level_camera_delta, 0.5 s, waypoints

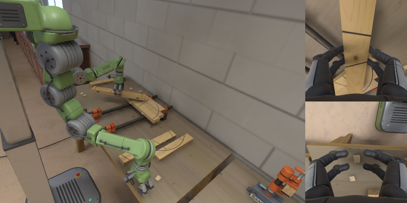R 31 767 476, 0 100 1, -70 0 72, 32, tips 18 -24 131, 18 24 131, -18 24 130, -18 -24 131. L -189 678 1205, 0 100 0, 9 0 100, 52, tips 18 34 146, 18 -34 146, -18 -34 146, -18 34 146. Base. Camera 807, 7 52 85, 99 -13 0

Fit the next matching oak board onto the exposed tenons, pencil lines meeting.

R500501499499500500499t500500500i500500500m500500500r500500500 L597499394500570500484t500486497i500522495m500522495r500478495 B500500500
